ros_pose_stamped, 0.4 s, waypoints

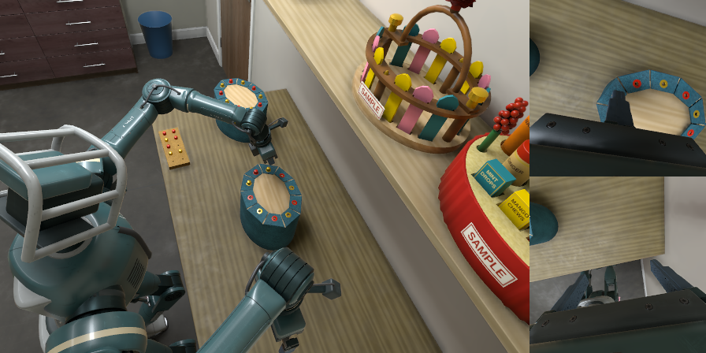R 385 -288 413, 0 0 -100, 0 -100 0, 110. L 591 238 211, 34 0 -94, 0 -100 0, 0. Base. Camera 263 -437 1080, 26 56 -79, 94 -33 7
right_pose: {position: {x: 0.3851, y: -0.2876, z: 0.4131}, orientation: {x: 1.000, y: 0.000, z: 0.000, w: 0.000}}
right_gripper: {position: 0.1100}
left_pose: {position: {x: 0.5909, y: 0.2380, z: 0.2106}, orientation: {x: -0.985, y: 0.000, z: -0.171, w: 0.001}}
left_gripper: {position: 0.0000}
base: {forward: 0.0000, left: 0.0000, turn_left: 0.000}

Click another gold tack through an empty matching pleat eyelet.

right_pose: {position: {x: 0.3849, y: -0.2878, z: 0.4130}, orientation: {x: 1.000, y: 0.000, z: 0.000, w: 0.000}}
left_pose: {position: {x: 0.5873, y: 0.2390, z: 0.2020}, orientation: {x: -0.985, y: -0.005, z: -0.172, w: 0.004}}
left_gripper: {position: 0.0340}
base: {forward: 0.0000, left: 0.0007, turn_left: 0.000}
